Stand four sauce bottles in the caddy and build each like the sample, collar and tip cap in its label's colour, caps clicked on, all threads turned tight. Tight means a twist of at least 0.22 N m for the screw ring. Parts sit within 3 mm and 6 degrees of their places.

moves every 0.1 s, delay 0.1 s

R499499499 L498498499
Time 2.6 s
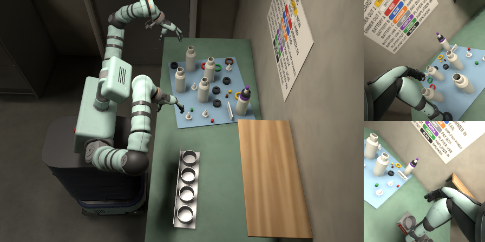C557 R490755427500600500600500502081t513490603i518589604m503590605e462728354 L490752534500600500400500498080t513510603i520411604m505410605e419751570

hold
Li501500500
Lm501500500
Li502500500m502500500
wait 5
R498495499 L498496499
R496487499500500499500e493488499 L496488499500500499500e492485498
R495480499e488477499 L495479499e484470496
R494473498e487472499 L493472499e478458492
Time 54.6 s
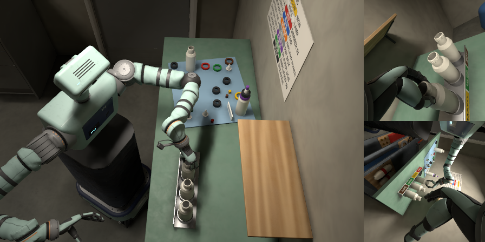C557 R424768306576553462544500590081t513490603i518589604m503590605e317761327 L510790381500600501428500569026t513481604i520443605m505442605e513757468

L499501501
hold
L500500502
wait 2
Lt501478493i498512496m500511496
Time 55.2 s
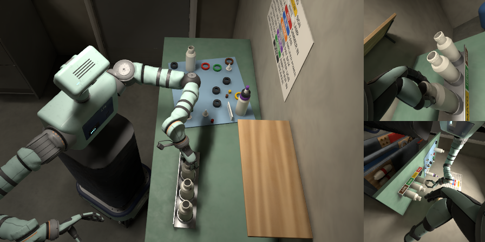C557 R424768306576553462544500590081t513490603i518589604m503590605e317761327 L510790381500600501428500569026t512481604i520443605m505442605e513757468

Lt500492498i499505499m500504499
Lt500501500i500499500m500499500
Li500498500
Lt501501500i500498500m500498500
Lt501501500i500497500m500498500
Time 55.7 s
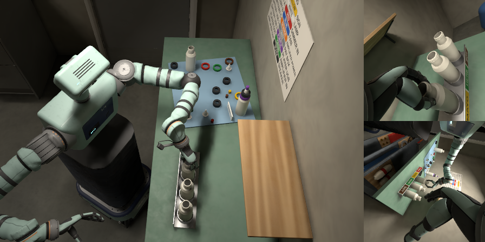C557 R424768306576553462544500590081t513490603i518589604m503590605e317761327 L510790381500600501428500569031t512484604i520441605m505440605e513757468

Lt501504500i500495500m500495500
Lt501509500i500490500m500490500
Lt500509500i500490500m500490500
Lt500506500
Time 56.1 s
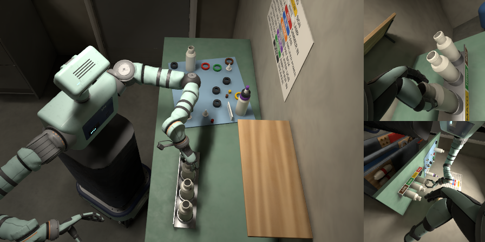C557 R424768306576553462544500590081t513490603i518589604m503590605e317761327 L510790381500600501428500569047t513491605i520432606m505431605e513757468

hold
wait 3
L499497501
L499489501500501500500
L500478502499503500500
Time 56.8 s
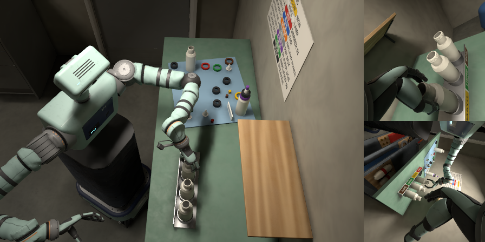C557 R424768306576553462544500590081t513490603i518589604m503590605e317761327 L509790381500600501428500570052t513494604i520429605m505428605e513756468

L500468502499509500500e501491503
L499461504500514500500e501489504
L499457508500517500500
L498455513500518500500
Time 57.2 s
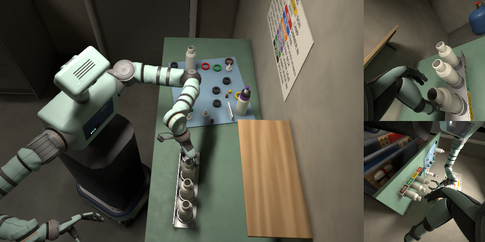C557 R424768306576553462544500590081t513490603i518589604m503590605e317761327 L509773382500600500443500582052t513494604i520429605m505428605e514750471

L497458523500517500500
L496463534500516501500
L496474544500515501500
L497487550500514500500
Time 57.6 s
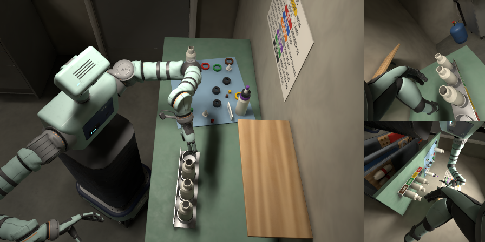C557 R424768306576553462544500590081t513490603i518589604m503590605e317761327 L508758393500600500463500593052t513494604i520429605m505428605e514744484

L498497553500512500500e493509548
L499505554501510501500
L499510553501509501500
L500512553501507501500
